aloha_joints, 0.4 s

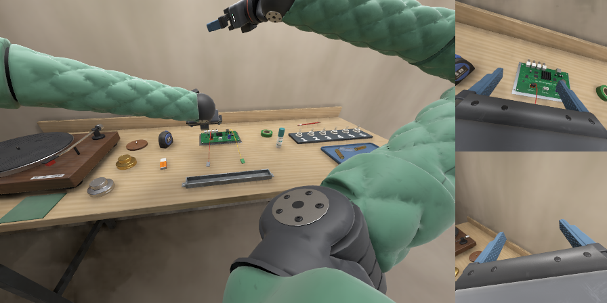R joints 56 125 -21 132 63 -44 -138, 492 -586 1315, 96 -27 -7, -22 -89 39, 110. L joints 119 -14 -101 97 56 -52 -89, 564 -531 963, 56 -60 -57, -72 -69 3, 110. Torso joints 445. Camera 109 -80 1225, 50 -68 -54, -81 -59 0
[2.072, -0.253, -1.756, 1.687, 0.978, -0.904, -1.557, 1.00, 0.985, 2.184, -0.363, 2.309, 1.108, -0.759, -2.413, 1.00, 0.445]

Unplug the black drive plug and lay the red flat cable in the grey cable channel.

[2.096, -0.303, -1.781, 1.660, 0.984, -0.913, -1.529, 1.00, 0.983, 2.184, -0.361, 2.308, 1.109, -0.759, -2.414, 1.00, 0.445]
